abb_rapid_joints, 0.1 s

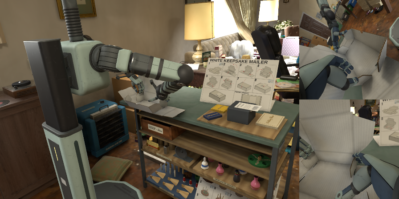R joints 66 53 75 110 2 23 -33, 479 -76 788, 2 79 -62, 98 -14 -16, 81, tips 13 -30 90, 23 108 91, 2 110 91, -11 109 89. L joints 101 35 48 90 18 -21 -119, 514 120 803, 16 1 -99, 1 100 1, 22, tips 12 -21 104, 18 -57 105, 4 -55 105, -10 -54 102. Torso joints 700. Base. Camera -503 -949 1283, 68 65 -35, 66 -74 -9
T_ROB_R: MoveAbsJ [65.7,53.3,75.3,110.4,2.2,22.5,-32.9], vmax, fine, tool0;
T_ROB_R: g_MoveTo 80.6;
T_ROB_R: Set_thumb [12.6,-29.9,90.2];
T_ROB_R: Set_index [22.6,108.1,91.3];
T_ROB_R: Set_middle [1.8,110.0,91.3];
T_ROB_R: Set_ring [-10.8,109.3,88.9];
T_ROB_L: MoveAbsJ [101.0,35.0,48.0,90.5,17.7,-21.1,-118.9], vmax, fine, tool0;
T_ROB_L: g_MoveTo 22.0;
T_ROB_L: Set_thumb [12.4,-21.0,103.8];
T_ROB_L: Set_index [18.5,-56.5,105.0];
T_ROB_L: Set_middle [3.5,-54.7,104.8];
T_ROB_L: Set_ring [-10.3,-53.9,101.8];
Set_torso [699.8];
Set_base [0.0,0.0,0.0];

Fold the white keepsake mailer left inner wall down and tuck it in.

T_ROB_R: MoveAbsJ [65.7,52.6,75.2,108.9,4.6,20.5,-30.5], vmax, fine, tool0;
T_ROB_R: Set_thumb [12.6,-29.3,90.7];
T_ROB_R: Set_index [3.6,107.0,89.3];
T_ROB_R: Set_middle [7.8,100.0,97.3];
T_ROB_L: MoveAbsJ [105.2,40.3,47.0,100.0,18.0,-15.8,-118.7], vmax, fine, tool0;
T_ROB_L: g_MoveTo 41.0;
T_ROB_L: Set_thumb [12.4,-11.0,103.8];
T_ROB_L: Set_index [17.5,-66.5,105.0];
T_ROB_L: Set_middle [3.5,-66.7,104.8];
T_ROB_L: Set_ring [-10.3,-65.9,101.8];
